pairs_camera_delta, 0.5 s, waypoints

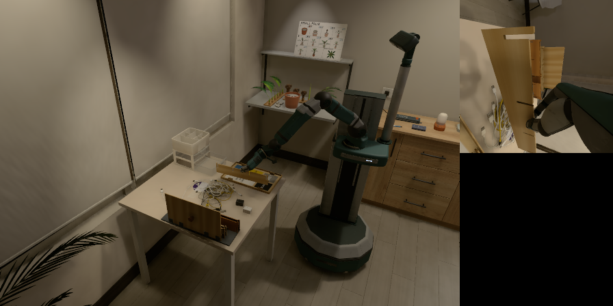R 74 100 1812, -65 40 65, -49 43 -76, 0, tips 16 38 124, 17 53 125, 7 44 65. Base. Camera 1151, 0 -86 -51

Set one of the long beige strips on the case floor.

position x=+1 y=-2 z=+1 rotation rx=+0.0 ry=+0.1 rz=+0.1 grip=+1 thumb thumb_x=+1 thumb_y=+6 thumb_z=-1 index index_x=+1 index_y=-6 index_z=-2 middle middle_x=+0 middle_y=+0 middle_z=+0 | base forward=+9 left=+0 turn_left=+0.0
